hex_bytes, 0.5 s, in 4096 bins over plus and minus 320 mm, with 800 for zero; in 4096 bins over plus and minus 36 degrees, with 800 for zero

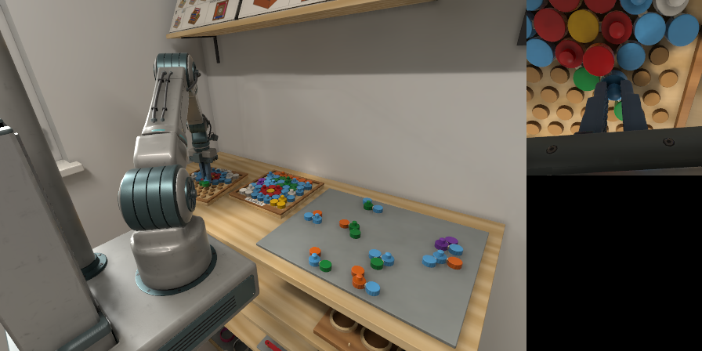R -278 464 1069, -1 100 -1, 91 0 -41, 13. Base. Camera 524, -4 41 91, 100 9 0

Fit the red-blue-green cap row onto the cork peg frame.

7FF80485A800800800FFF800800800
